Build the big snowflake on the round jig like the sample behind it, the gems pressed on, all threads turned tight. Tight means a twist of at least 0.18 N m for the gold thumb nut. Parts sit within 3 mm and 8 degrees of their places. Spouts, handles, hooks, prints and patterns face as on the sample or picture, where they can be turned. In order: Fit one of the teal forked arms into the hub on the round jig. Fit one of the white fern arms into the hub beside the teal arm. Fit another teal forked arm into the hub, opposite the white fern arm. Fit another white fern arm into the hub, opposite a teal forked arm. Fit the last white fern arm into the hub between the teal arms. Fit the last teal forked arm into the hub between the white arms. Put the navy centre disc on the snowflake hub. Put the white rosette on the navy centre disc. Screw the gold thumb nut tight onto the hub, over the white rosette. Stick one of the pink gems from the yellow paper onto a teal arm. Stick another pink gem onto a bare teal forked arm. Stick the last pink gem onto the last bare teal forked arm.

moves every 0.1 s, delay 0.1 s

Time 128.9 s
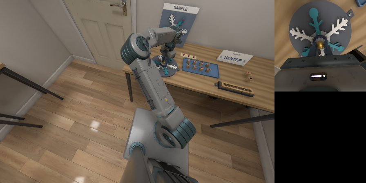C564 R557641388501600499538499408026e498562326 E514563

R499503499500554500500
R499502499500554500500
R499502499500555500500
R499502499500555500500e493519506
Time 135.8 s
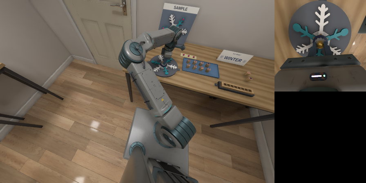C564 R557641388501600499468499405025e495569328 E514563

R499502500500517500500
hold
hold
R499502499500513500500e496508501
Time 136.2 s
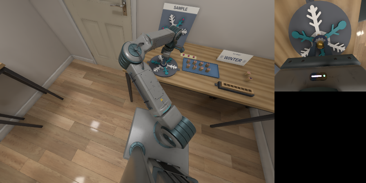C564 R557641388501600499455499411025e494570328 E514563

R499502499500526500500
R499502499500536500500
R499502499500541500500
R498502499500543500500
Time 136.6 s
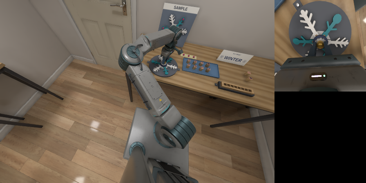C564 R557641388501600499421500439025e493574329 E514563

R498502499500543500500
R498501498500540500500e496513503
R498501498500533500500
R498501499500520500500
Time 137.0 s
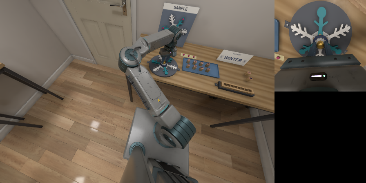C564 R557641388501600499401501483026e491577329 E514563

hold
hold
hold
R498501499500501501512
hold
